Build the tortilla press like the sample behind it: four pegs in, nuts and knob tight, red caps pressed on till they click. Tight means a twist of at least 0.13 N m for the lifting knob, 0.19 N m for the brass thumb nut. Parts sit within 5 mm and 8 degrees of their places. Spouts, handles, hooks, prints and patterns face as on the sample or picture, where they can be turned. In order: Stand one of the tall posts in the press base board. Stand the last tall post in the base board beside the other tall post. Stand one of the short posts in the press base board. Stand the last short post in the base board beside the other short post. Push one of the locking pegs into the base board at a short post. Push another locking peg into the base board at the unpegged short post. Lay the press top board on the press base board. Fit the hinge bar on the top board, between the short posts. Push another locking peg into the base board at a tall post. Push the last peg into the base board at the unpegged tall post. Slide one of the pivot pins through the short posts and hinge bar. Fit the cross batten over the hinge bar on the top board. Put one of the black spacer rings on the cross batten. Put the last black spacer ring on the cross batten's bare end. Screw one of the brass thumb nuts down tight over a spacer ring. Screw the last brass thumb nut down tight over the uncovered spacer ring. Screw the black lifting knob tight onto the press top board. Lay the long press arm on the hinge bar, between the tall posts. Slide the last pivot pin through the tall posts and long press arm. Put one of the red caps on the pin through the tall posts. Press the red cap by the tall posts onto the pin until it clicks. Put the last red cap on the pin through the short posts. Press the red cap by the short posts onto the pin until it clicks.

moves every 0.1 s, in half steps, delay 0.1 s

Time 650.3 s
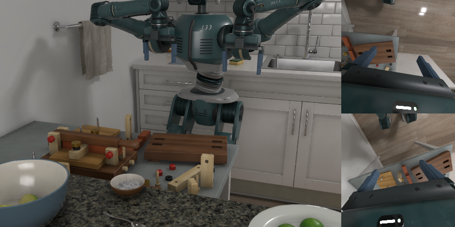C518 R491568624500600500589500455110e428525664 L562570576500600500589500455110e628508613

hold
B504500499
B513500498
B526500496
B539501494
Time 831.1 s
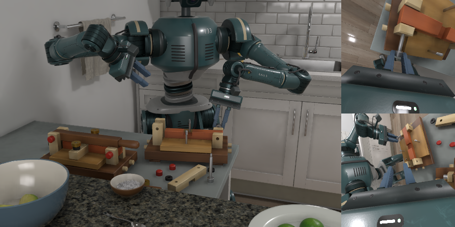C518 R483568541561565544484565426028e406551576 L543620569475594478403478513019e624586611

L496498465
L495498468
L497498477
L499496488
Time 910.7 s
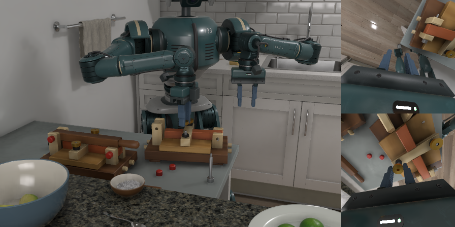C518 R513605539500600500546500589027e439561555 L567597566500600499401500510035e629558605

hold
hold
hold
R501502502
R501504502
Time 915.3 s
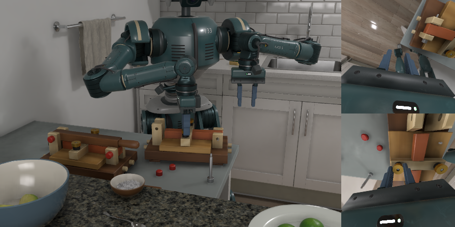C518 R513612539500600500494500600027e442574557 L567597566500600499401500510035e629558605

hold
R500504500500500500510
R500500500500494500509
R501500502500464500500
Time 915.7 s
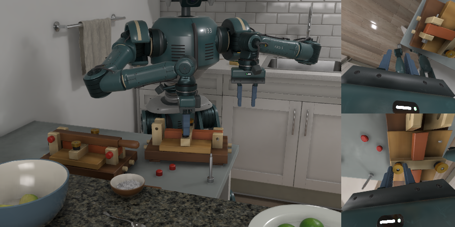C518 R513612539500600500496500600027e442574557 L567597566500600499401500510035e629558605

R501498502500432500500
R501500502500406500500
R501500502500392500500
R501500502500388500500
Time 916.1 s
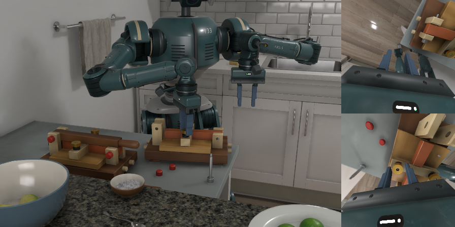C518 R514612539500600500454500589036e442573556 L567597566500600499401500510035e629558605

R501500502500386500500
R500500500500386500500
R500500500500386500500
R500500500500386500500
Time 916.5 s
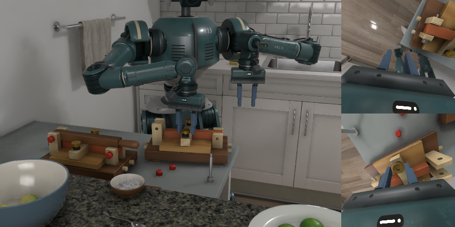C518 R514612540500600500404500527036e441570556 L567597566500600499401500510035e629558605

R500500500500386500500
R500500500500386500500
R500500500500386500500
R500500500502386499500
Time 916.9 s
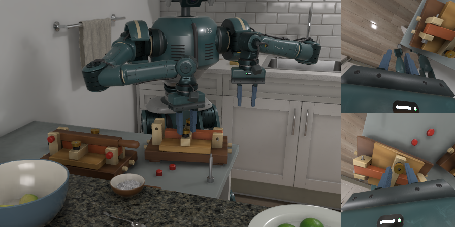C518 R514612540500600500415499448036e441568555 L567597566500600499401500510035e629558605

R500500500502386499500
R500500500500386500500
R500500500500386500500
R502500499500384500500
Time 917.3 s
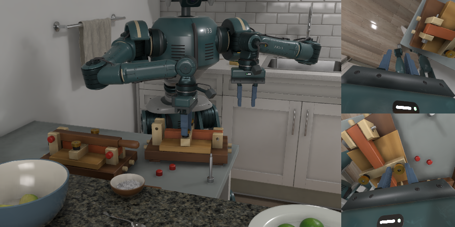C518 R514612540500600500481500402036e441566555 L567597566500600499401500510035e629558605

R500500500500386500500
R500500500500386500500
R500500500502386499500
R500500500502386499500
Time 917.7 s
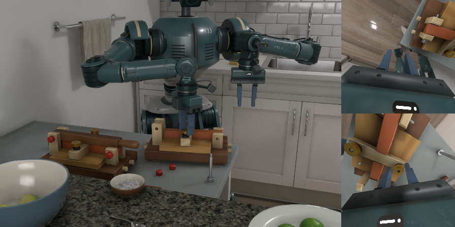C518 R514612540500600500559500420036e440565555 L567597566500600499401500510035e629558605

R500500500500386500500
R500500500500386500500
R500500500500386500500
R500500500500386500500
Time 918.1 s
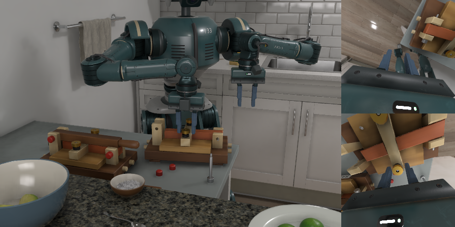C518 R514612540500600500600500500036e440563554 L567597566500600499401500510035e629558605

R500500500500386500500
R500500500500386500500
R500500500500390500500e499486498
R500500500500408500500
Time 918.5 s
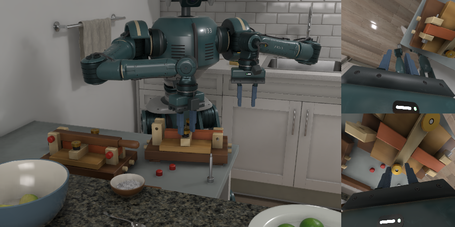C518 R514612540500600500575500566036e440562554 L567597566500600499401500510035e629558605

R500500500500432500500
R500500500500464500500
R500500500500488500500
hold
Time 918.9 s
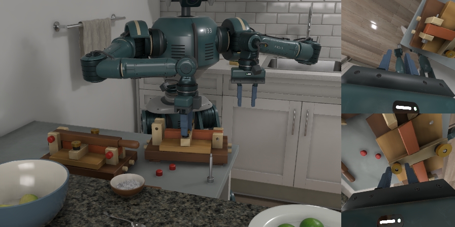C518 R514612540500600500534500594036e440561554 L567597566500600499401500510035e629558605

hold
R500500500500502500486
hold
hold
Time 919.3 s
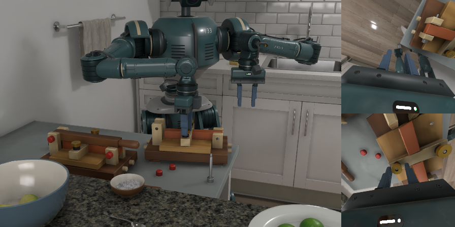C518 R514612540500600500533500594026e440561554 L567597566500600499401500510035e629558605

R500500500500506500500
R500500500500536500500
R500500500500572500495
R500502500500600500500
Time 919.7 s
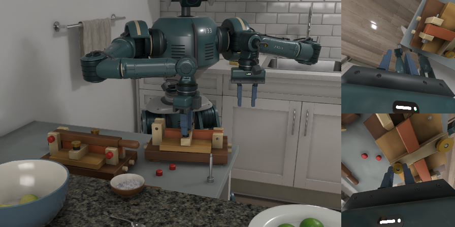C518 R514612539500600500549500587026e440561554 L567597566500600499401500510035e629558605

R500502500500614500500
R500502500500620500500
R501504502500622500500
R501504502500622500500
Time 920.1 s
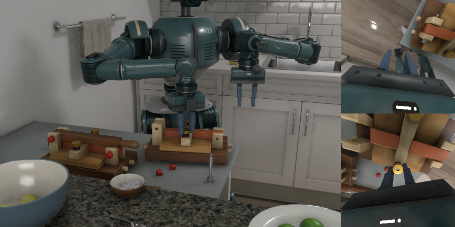C518 R514612539500600500597500523026e440562554 L566597566500600499401500510035e629558605

R501504502500622500500
R501504502500622500500
R501504502500624500500
R503504500500624500500
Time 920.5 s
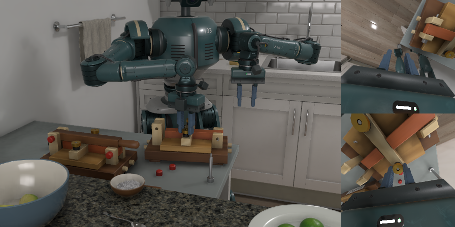C518 R514612539500600500572500430026e440564555 L566597566500600499401500510035e629558605

R503504500500622500500
R503504500500622500500
R503504500500622500500
R502504499500622500500e503504500
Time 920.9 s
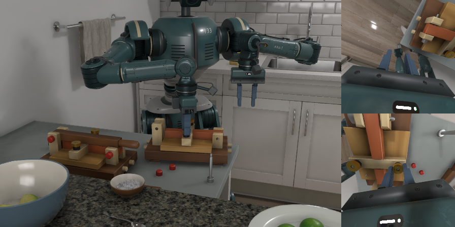C518 R514612540500600500502500400026e440566555 L566597566500600499401500510035e629558605

R502506499500622500500
R502506499500624500500
R502506499500624500500
R500506497500622500500
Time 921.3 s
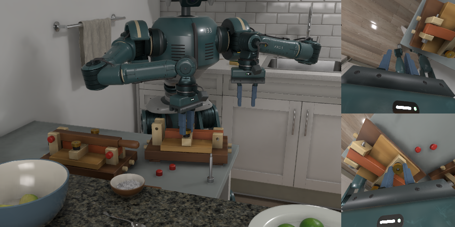C518 R514612540500600500417500444026e441568555 L567597566500600499401500510035e629558605

R500506497500622500500
R500506497500624500500
R499506498500624500500
R499506498500622500500
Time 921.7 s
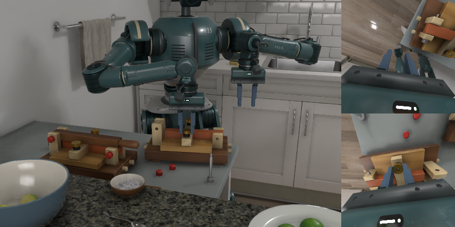C518 R514612540500600500402500518026e441570556 L567597566500600499401500510035e629558605

R499506498500622500500
R497508500500622500500
R497508500500620500500
R497508500500598500500
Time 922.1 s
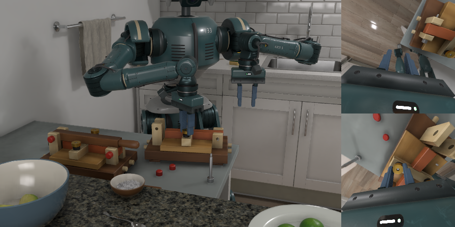C518 R514612540500600500451500587026e442573556 L567597566500600499401500510035e629558605

R497508500500572500500e498504501
R497508500500540500500
hold
hold
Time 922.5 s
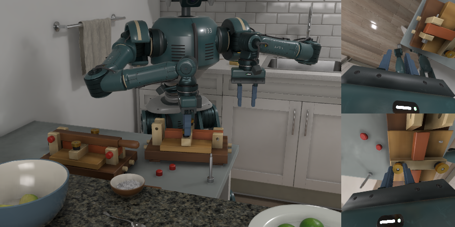C518 R514612539500600500494500600026e442574556 L567597566500600499401500510035e629558605

hold
R498504501500500500510
R500502500500494500500
R500498500500464500500
